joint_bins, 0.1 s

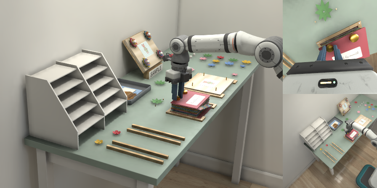R joints 11 45 58 0 77 -167, 728 -129 65, 0 0 -100, -41 -91 0, 24. Torso joints 352. Base. Camera 153 1552 823, 37 -84 -39, -91 -41 3

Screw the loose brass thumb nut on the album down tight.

128 128 128 128 128 150 0 128 128 128 128
